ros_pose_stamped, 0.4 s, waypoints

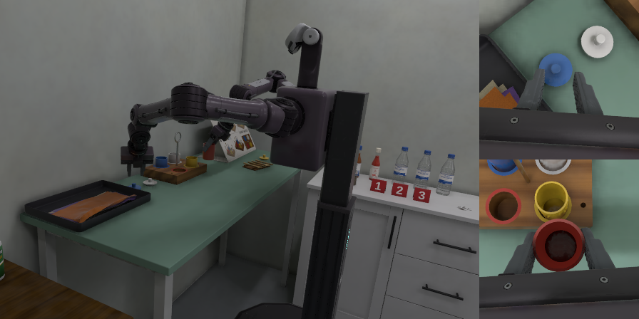R 491 -98 135, 54 4 -84, 8 -100 0, 53. L 599 254 79, 39 -38 -84, -70 -71 0, 34. Base. Camera -263 1259 489, 39 -89 -25, -90 -42 8
right_pose: {position: {x: 0.4909, y: -0.0979, z: 0.1350}, orientation: {x: -0.959, y: -0.036, z: -0.282, w: 0.011}}
right_gripper: {position: 0.0527}
left_pose: {position: {x: 0.5994, y: 0.2537, z: 0.0786}, orientation: {x: 0.888, y: -0.363, z: 0.262, w: 0.109}}
left_gripper: {position: 0.0344}
base: {forward: 0.0000, left: 0.0000, turn_left: 0.000}

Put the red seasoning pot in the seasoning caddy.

right_pose: {position: {x: 0.5630, y: 0.0088, z: 0.1133}, orientation: {x: -0.959, y: -0.006, z: -0.283, w: 0.002}}
right_gripper: {position: 0.0429}
left_pose: {position: {x: 0.5997, y: 0.2540, z: 0.0783}, orientation: {x: 0.888, y: -0.363, z: 0.262, w: 0.109}}
base: {forward: 0.0000, left: 0.0001, turn_left: 0.000}
